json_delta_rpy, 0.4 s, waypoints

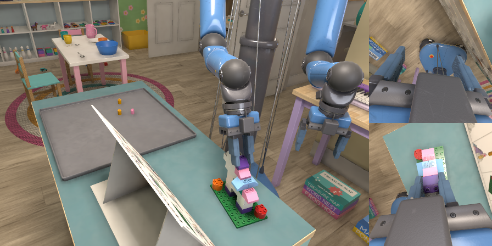R 626 26 946, 34 26 -90, 61 -79 0, 30. L 490 228 936, 0 0 -100, 0 -100 0, 94. Base. Camera 1198 21 1394, -82 -23 -53, -29 96 4

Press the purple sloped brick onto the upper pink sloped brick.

{"right": {"position": {"x": -0.7, "y": 0.1, "z": -10.5}, "rotation": {"roll": -0.1, "pitch": 0.6, "yaw": 0.0}, "grip": 0.00}, "left": {"position": {"x": 0.8, "y": 0.0, "z": -0.5}, "rotation": {"roll": 0.0, "pitch": 0.1, "yaw": 0.0}}, "base": {"forward": 0.0, "left": 0.1, "turn_left": 0.0}}
